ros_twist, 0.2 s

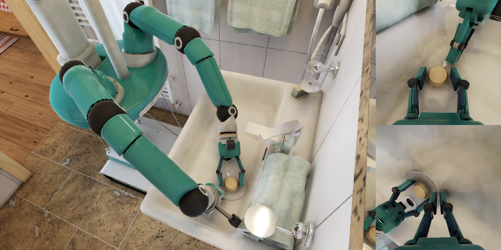R 622 -328 29, 10 46 -88, -27 -84 -46, 6. L 639 -270 27, 33 -80 -50, -93 -37 -2, 55. Camera 736 -598 797, -34 51 -79, 90 41 -12

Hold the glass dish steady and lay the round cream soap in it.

right_twist: {linear: {x: 0.000, y: 0.000, z: 0.000}, angular: {x: 0.00, y: 0.00, z: 0.00}}
right_gripper: {position: 0.000}
left_twist: {linear: {x: -0.001, y: -0.002, z: -0.001}, angular: {x: 0.00, y: 0.00, z: 0.00}}
left_gripper: {position: 0.063}
